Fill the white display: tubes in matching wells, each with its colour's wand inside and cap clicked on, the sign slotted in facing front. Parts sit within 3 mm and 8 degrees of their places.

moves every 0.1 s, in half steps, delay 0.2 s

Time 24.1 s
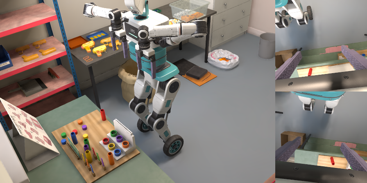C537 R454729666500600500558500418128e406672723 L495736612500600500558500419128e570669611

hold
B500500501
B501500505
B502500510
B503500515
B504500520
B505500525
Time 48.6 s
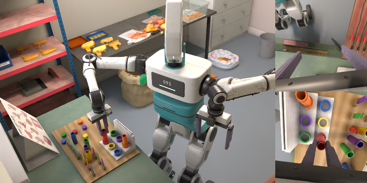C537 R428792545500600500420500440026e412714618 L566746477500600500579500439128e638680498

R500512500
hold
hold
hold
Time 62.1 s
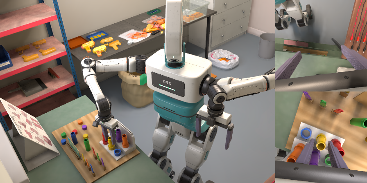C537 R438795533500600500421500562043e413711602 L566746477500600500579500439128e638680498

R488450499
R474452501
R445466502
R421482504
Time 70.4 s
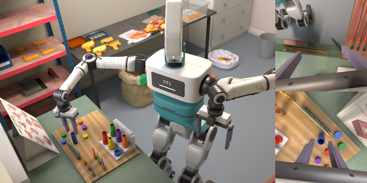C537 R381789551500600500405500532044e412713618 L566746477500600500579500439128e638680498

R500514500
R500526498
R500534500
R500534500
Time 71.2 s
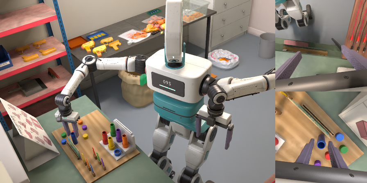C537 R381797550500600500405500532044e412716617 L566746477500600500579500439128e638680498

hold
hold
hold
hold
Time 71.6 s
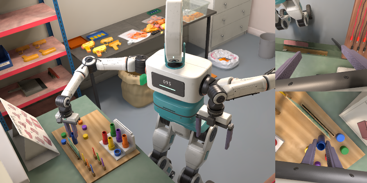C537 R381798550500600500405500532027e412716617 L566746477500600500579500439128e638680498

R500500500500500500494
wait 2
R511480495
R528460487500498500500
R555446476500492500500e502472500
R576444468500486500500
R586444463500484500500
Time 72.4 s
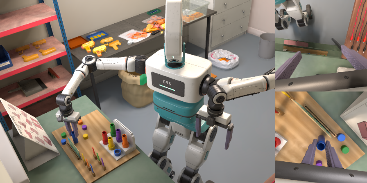C537 R385793548500600500405500530027e412713618 L566746477500600500579500439128e638680498

R589448461500482498500
R589450461500482498500
R591452461500482498500
R593454460500482500500
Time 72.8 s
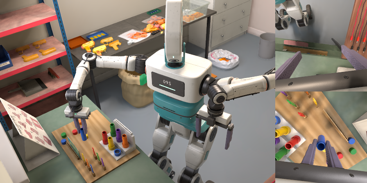C537 R404781540499600500402500518027e413708614 L566746477500600500579500439128e638680498

R593458460500480500500e507470454
R595468458500480498500e510470449
R597480458500482498500
R593504460500482498500
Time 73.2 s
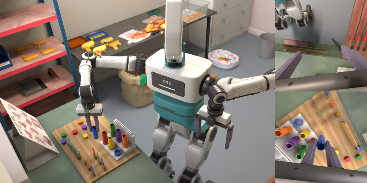C537 R424771532499600500400499504027e414702605 L566746477500600500579500439128e638680498

R584532463500484498500
R561562472498488498500
R538580482498492500500
R519572492
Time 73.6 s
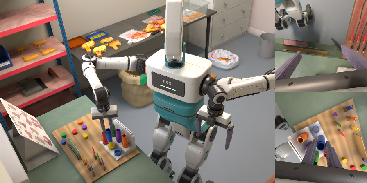C537 R443774523500600500400500491027e416703592 L566746477500600500579500439128e638680498

R506552497
R502526498e500506496
hold
hold
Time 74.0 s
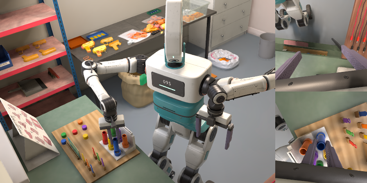C537 R447788522500600500401500489027e416708589 L566746477500600500579500439128e638680498

hold
hold
hold
R498508502
R498516502
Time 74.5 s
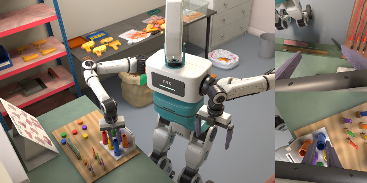C537 R447788522500600500401500489027e416707589 L566746477500600500579500439128e638680498

R500524502
R500526500
R498526500
R498520500500500500517
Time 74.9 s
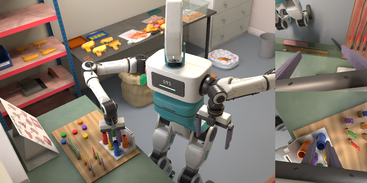C537 R447793522500600500401500489027e416710589 L566746477500600500579500439128e638680498

R500510500
R500504500
hold
hold
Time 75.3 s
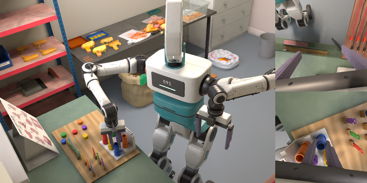C537 R447795522500600500401500489028e416711588 L566746477500600500579500439128e638680498

R500500500
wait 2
R500474500
R496450498500500500474
R479444488500494500500
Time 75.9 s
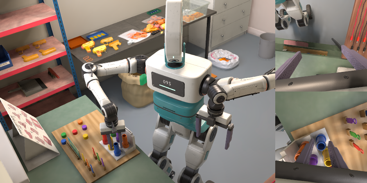C537 R447795522500600500401500489044e416710589 L566746477500600500579500439128e638680498

R456452475502484500500
R434470461502474500500
R419486451500466500500
R411498450500462500500
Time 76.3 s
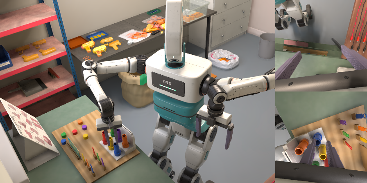C537 R440784518500600500402500481018e417707588 L566746477500600500579500439128e638680498

R409506448500460500500e514506465
R411512448498460502500e515514457
R417512451498464502500e519516454
R435518465500478502500e518518460
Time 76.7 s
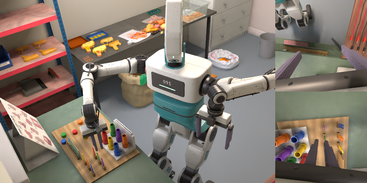C537 R421784507501600501411501454018e419710580 L566746477500600500579500439128e638680498

R456520475500490502500
R479514488
hold
hold
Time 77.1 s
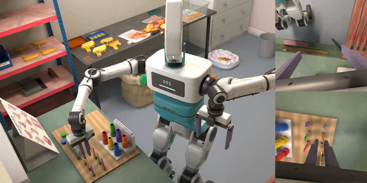C537 R409787500501600501419501442018e423713573 L566746477500600500579500439128e638680498

hold
R498508498
R498518498498500502500
R500520498
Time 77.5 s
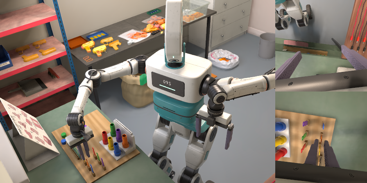C537 R409788500500600500419500442018e423713573 L566746477500600500579500439128e638680498

R500514500500500500482
R500508500
R500506500
hold
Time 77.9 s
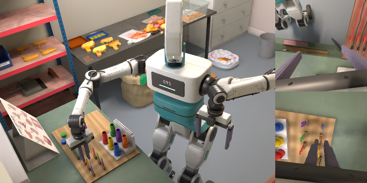C537 R409791499500600500419500442018e422715573 L566746477500600500579500439128e638680498

hold
hold
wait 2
R500476500
R502450500
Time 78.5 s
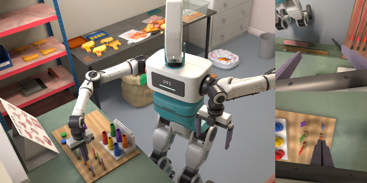C537 R409792499500600500419500441002e422715573 L566746477500600500579500439128e638680498

R508422503
R517408510500498500500
R534408522
R554422536502498500500
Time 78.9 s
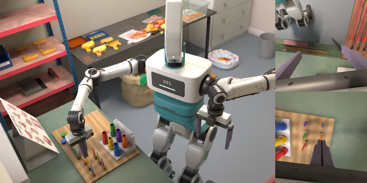C537 R410779500500600499419499441002e422708575 L566746477500600500579500439128e638680498

R571442546
R581460551502498498500
R587476556502498498500e492474539
R591486556502498498500
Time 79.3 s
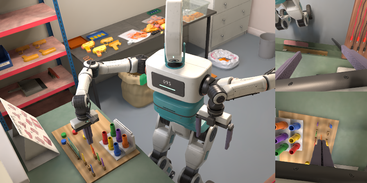C537 R422764508499600499420498440002e419700584 L566746477500600500579500439128e638680498

R593490556502498498500
R591494556502498498500
R589496556502498498500
R583498551
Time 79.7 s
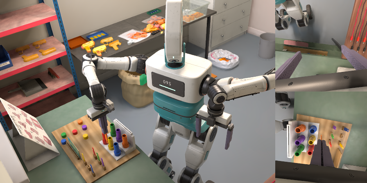C537 R442760520498600500421499439002e418696592 L566746477500600500579500439128e638680498

R562502539
R542506525
R521506512
R508504503
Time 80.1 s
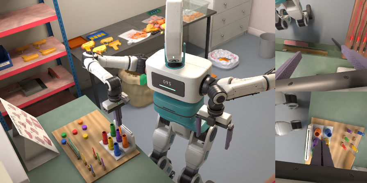C537 R457760530498600500422499438002e418695593 L566746477500600500579500439128e638680498

hold
hold
R500508500
R500516500
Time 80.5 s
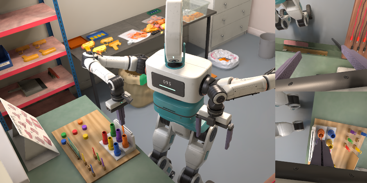C537 R459761531499600501421500438002e418695593 L566746477500600500579500439128e638680498

R500524500e500502498
R500532500
R500544500496498498500
R498554502494498495500
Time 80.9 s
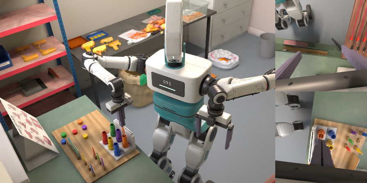C537 R459765531499600501421500438002e418696593 L566746477500600500579500439128e638680498

R498558502496500498500
R500558502
R502546500
R502532500500500500516
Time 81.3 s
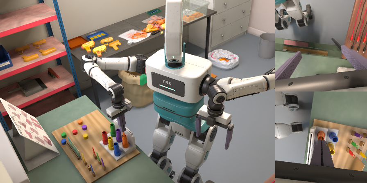C537 R459776531501600499422500438002e416703594 L566746477500600500579500439128e638680498

R500514500
R500504500
hold
hold
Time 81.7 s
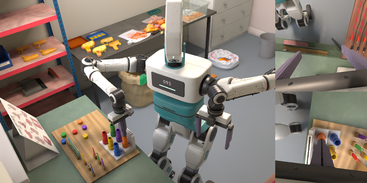C537 R459782531501600499422500438002e416705593 L566746477500600500579500439128e638680498

hold
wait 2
R494484497
R485470490
R464472476500502500500
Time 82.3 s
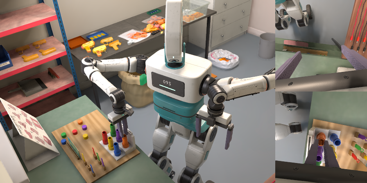C537 R459782531501600499422500438018e416705593 L566746477500600500579500439128e638680498

R440484463
R423496453500502500500e503500490
R417506449502504502500
R415512449
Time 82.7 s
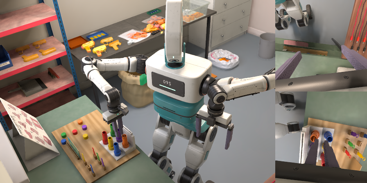C537 R449777525501600499421500438018e416704593 L566746477500600500579500439128e638680498

R417518449500502502500
R423526453500504502500
R432534458
R455538473
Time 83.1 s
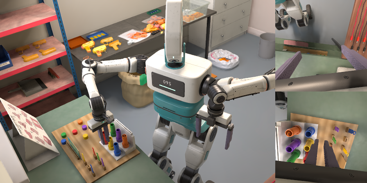C537 R431780514501600500420500440018e417707587 L566746477500600500579500439128e638680498

R477534485
R493520493
R498508498
hold
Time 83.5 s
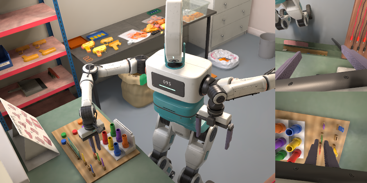C537 R422787509500600500419500441018e418711583 L566746477500600500579500439128e638680498

hold
R500508502
R500516502500502500500
R500518500
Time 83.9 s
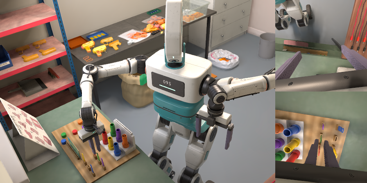C537 R422788509500600500419499441018e418711584 L566746477500600500579500439128e638680498

R500514498500500498482
R500510500
R500504500500500500500
R500502500
